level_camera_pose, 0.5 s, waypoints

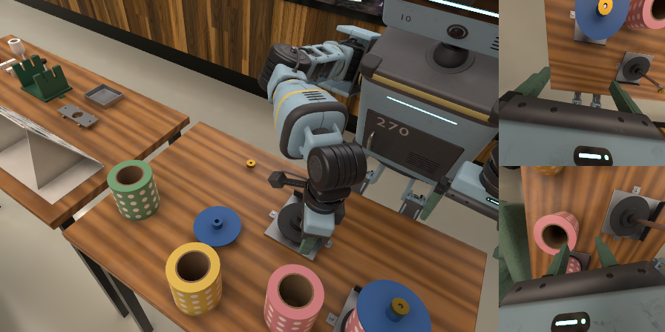R 128 576 361, -8 100 1, 15 0 99, 49. L 378 477 314, 0 100 0, -78 0 62, 110. Base. Camera 793, 2 72 69, 100 -3 0
R532644340492600501515500599049 L594619328500600500422500562110 B500500500

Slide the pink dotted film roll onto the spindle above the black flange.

R529657333500600499515501599049
